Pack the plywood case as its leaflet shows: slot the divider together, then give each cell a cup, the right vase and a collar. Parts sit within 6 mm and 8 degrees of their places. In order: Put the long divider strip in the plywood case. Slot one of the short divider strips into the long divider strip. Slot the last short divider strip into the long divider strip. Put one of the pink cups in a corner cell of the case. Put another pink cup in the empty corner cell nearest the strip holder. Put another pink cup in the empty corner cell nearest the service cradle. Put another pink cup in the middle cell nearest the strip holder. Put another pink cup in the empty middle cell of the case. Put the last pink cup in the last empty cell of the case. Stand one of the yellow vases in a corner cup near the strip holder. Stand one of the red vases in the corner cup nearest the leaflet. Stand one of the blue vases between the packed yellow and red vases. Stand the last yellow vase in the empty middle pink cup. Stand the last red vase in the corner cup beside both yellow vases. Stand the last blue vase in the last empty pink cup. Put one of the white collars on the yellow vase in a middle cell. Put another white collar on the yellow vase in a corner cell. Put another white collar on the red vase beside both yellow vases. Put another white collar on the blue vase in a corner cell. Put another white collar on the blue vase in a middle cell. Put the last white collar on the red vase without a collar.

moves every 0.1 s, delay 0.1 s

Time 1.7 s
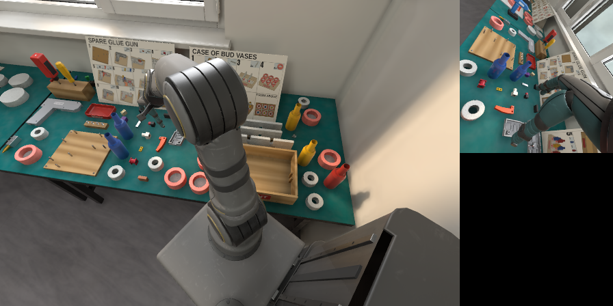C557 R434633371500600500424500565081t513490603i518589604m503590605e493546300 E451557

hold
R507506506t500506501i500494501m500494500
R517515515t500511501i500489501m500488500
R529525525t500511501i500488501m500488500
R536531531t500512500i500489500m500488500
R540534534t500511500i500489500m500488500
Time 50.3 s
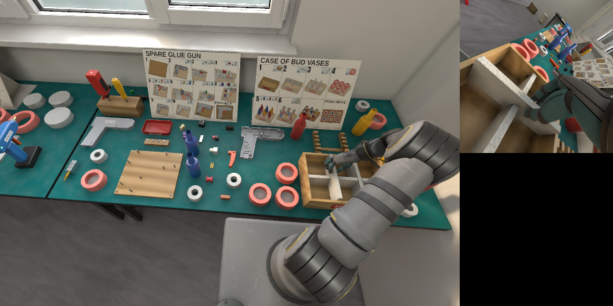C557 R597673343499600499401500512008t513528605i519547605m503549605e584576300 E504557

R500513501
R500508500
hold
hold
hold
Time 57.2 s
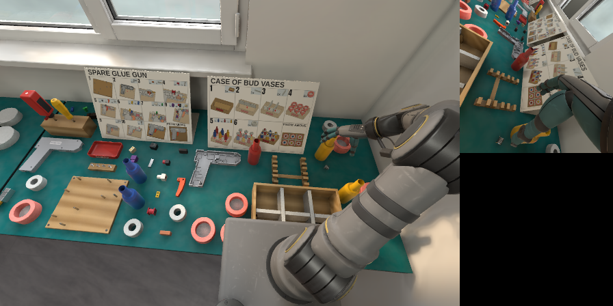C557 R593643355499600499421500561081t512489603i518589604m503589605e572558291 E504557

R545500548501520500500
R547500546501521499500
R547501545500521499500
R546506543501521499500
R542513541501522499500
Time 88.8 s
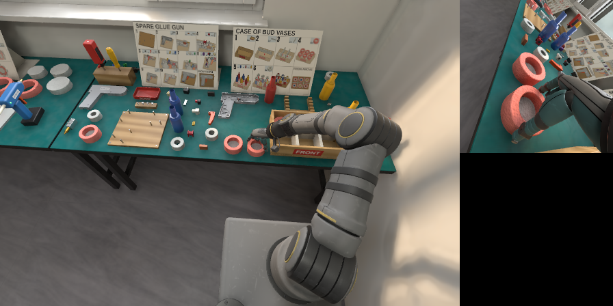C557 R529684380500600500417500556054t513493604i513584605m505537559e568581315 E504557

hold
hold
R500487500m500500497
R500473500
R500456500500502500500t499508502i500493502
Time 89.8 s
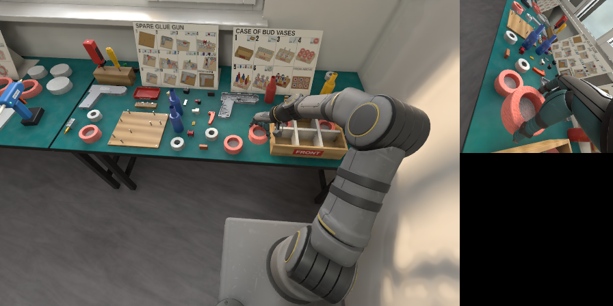C557 R529655380500600500426500567053t512494604i513583606m505537555e561561302 E504557

R500431500500520501500
R501431500500520500500
R500431500500520500500
R500431500500520500500t502507502i500494501m500501500
R501431500500520500500
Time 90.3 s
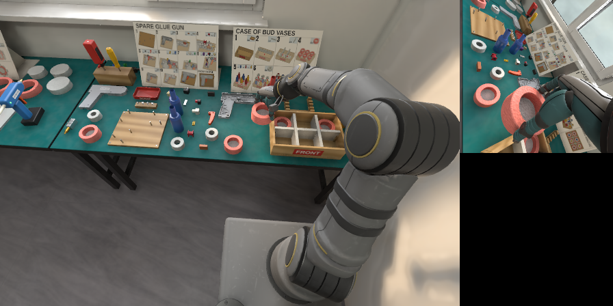C557 R529625380500600500449500586053t512494604i513582606m505537554e549549286 E504557

R501431500499520500500
R502432500499520500500
R505434501499521500500
R519446503500522500500t499509502i500497500
R535460505500522500500
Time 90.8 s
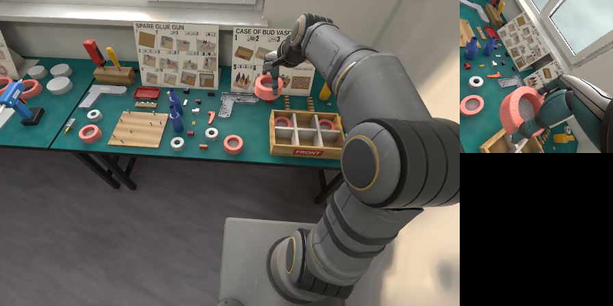C557 R531596380500600500477500597054t513492604i513581606m505538554e544545277 E504557

R552478507500522500500
R561492508500521500500
R561507508500521500500
R554520507500521500500
R536538505500521500500
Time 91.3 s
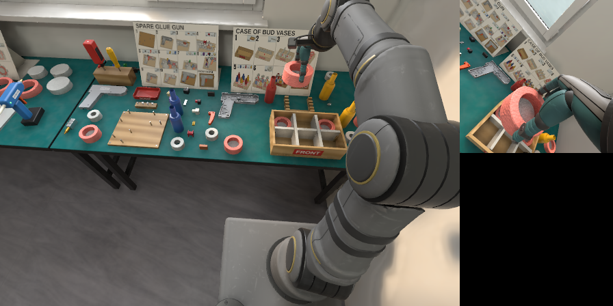C557 R554594383500600500509500600054t512492604i513581606m505538554e546546279 E504557

R519554503500521500500
R506564501500521499500
R501568500500520499500
R500568500501520499500
R500569500501520500500
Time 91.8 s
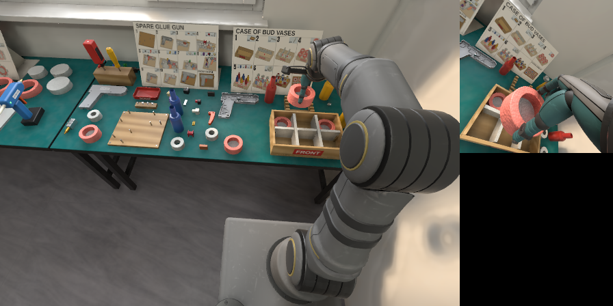C557 R559619384500600500539500592054t512492604i513581606m505538555e545548285 E504557

R499569500500520500500
R499568500500520500500
R500568500500520500500
R501567500501520500500
R501562500501518500500
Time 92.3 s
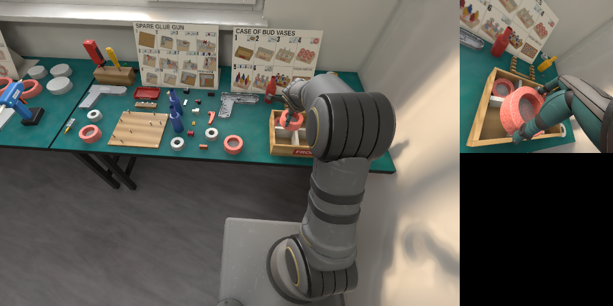C557 R559649384500600499565501576054t512492604i513581606m505538555e537556299 E504557

R500552500501516500500
R500534500500511499500
hold
hold
R501500500
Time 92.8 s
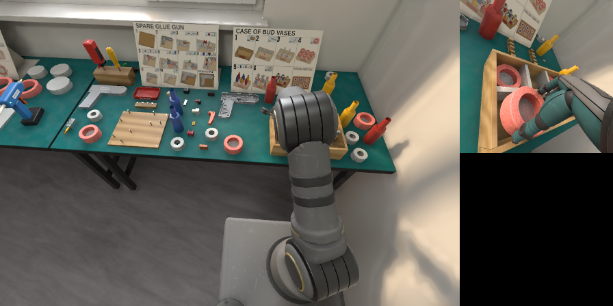C557 R559663384500600500575500566054t512493604i513581606m505538555e530564307 E504557

Rt501509502
R501500500
R502502501501500499500
R503505503501500497500
R502508502
R500510501
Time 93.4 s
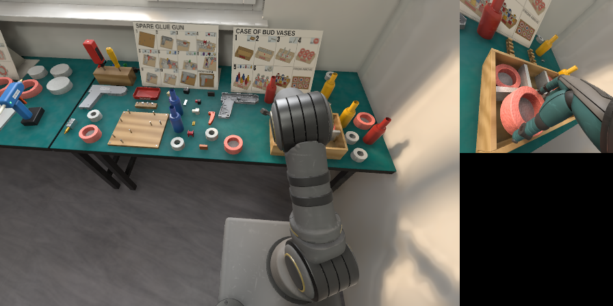C557 R559665385503600500575498566054t513493604i513581606m505538555e529566308 E504557

R500510499
R500510499
R500507500
hold
hold
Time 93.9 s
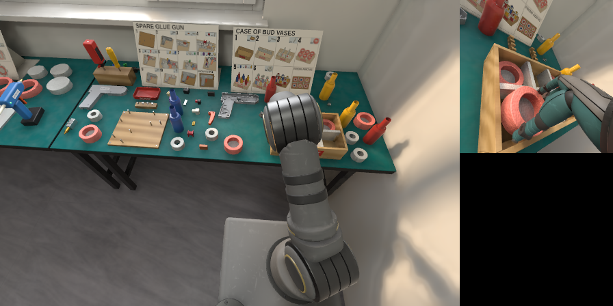C557 R559669385503600501575497566054t513493604i513581606m505538555e527568310 E504557

R501500500
hold
R501501500
R501508500499500500500
R500517500498500499500
R500526500
R500530500
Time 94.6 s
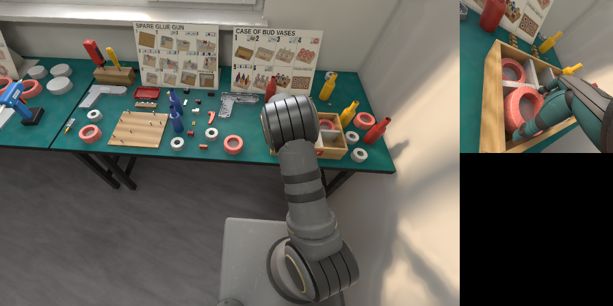C557 R559673385504600499575498566054t513493604i513582606m505538555e526571312 E504557

R501527500
R501521500
hold
hold
R500501500
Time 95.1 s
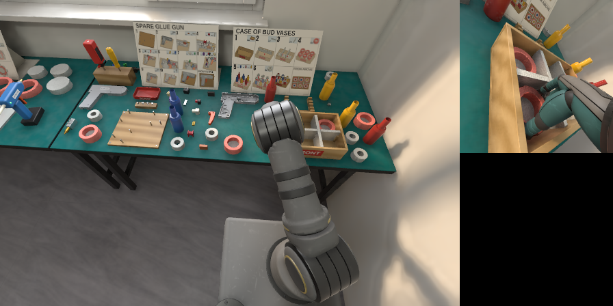C557 R559681385504600499575498566054t513493604i513582606m505538555e523577315 E504557

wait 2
Rt500506502i500497501
Rt500502500i500499500
Rt500499500i500501500
Rt500498500i500501500
R501500500t500498500i500501500
Rt500498500i500501500
Rt500498499i500501499
hold
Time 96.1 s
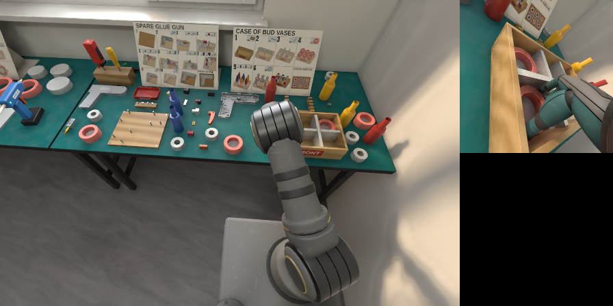C557 R559682385504600499575498566058t512490603i513585605m505538555e523577315 E504557

Ri500502500
hold
hold
Ri500502499m500499503
Ri500502499m500500505
Ri500502499m500500505
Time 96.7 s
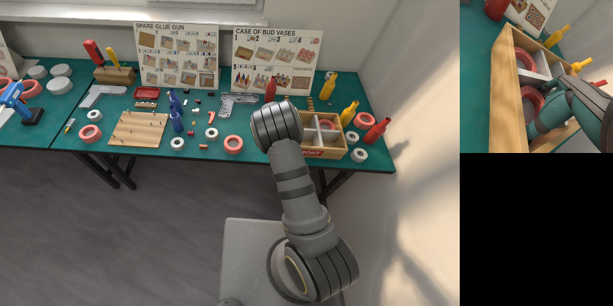C557 R559682385504600499575498566060t512489603i513586604m505537556e523578315 E504557

Ri500502500m500500505
hold
Ri500501500
hold
hold
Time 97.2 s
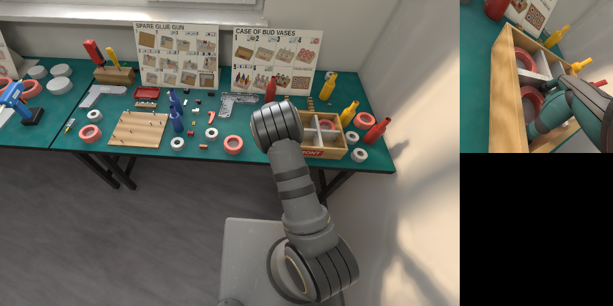C557 R559682385504600499575498566061t512489603i513589604m505537562e523578315 E504557

hold
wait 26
R501491500
R501481500
R501468500
R499460500500499500500
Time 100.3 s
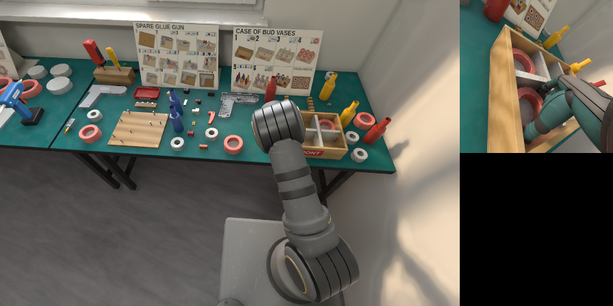C557 R559678385504600499575498566061t512489603i513589604m505537562e525574313 E504557

R488459500500496501500
R475464499500493501500
R458478499500491501500
R446491499500490501500e489492488
R439501499500490501500
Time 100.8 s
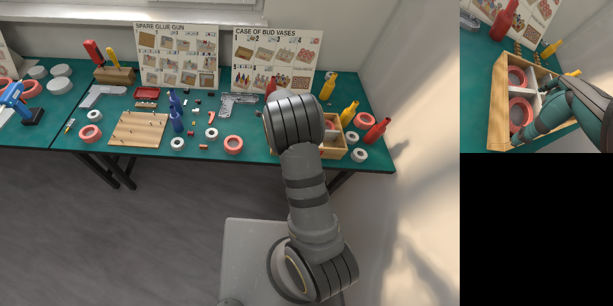C557 R549664384503600500570498572061t512489603i513589604m505537562e525564306 E504557

R437504498500490501500
R436504498500490501500
R436504499500490501500
R436505499500490502500
R438507499500490502500
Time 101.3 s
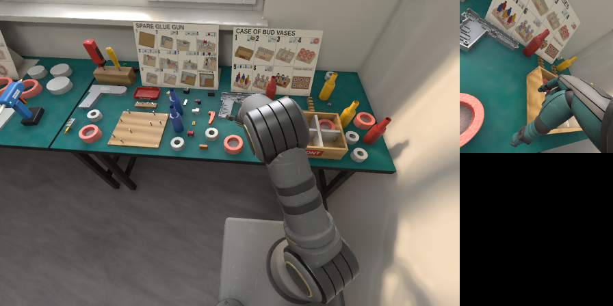C557 R522665384502600500558499581061t512489603i513589604m505537562e517566303 E504557

R450516499500490502500
R465523499500491501500
R482521499500494501500
hold
hold
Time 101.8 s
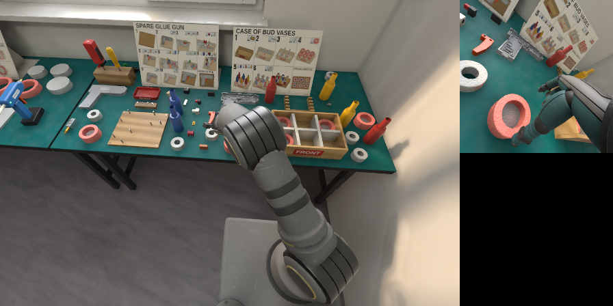C557 R505672383500600500548500588061t512489603i513589604m505537562e511571304 E504557

hold
hold
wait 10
R500510500
R500520500
R500524500
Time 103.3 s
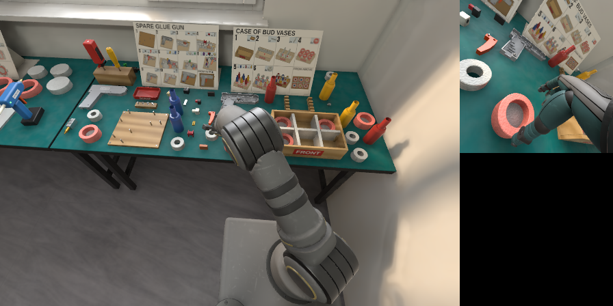C557 R504675383500600500547500588061t512489603i513589604m505537562e509573305 E504557

R501521500
R501517500
R501514500
R500509500
R500505500
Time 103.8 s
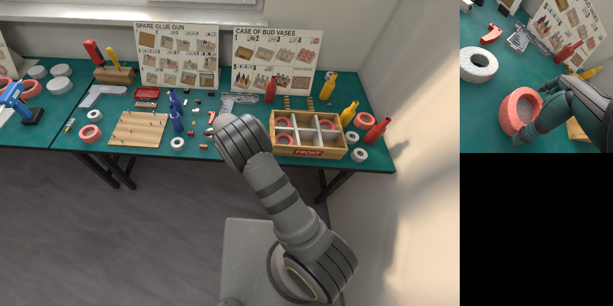C557 R504683383500600500547500588061t512489603i513589604m505537562e506579307 E504557

hold
Rt500508502i500498501
Rt500511502i500496502
hold
Rt500503501i500498501
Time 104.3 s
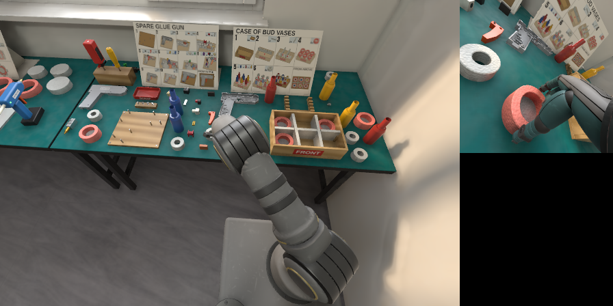C557 R504684383500600500547500588055t512495604i513588604m505537562e506579307 E504557

Rt500506502i500494502m500500499
Rt500508502i500493502m500500497
hold
Rm500500497
Rm500500497
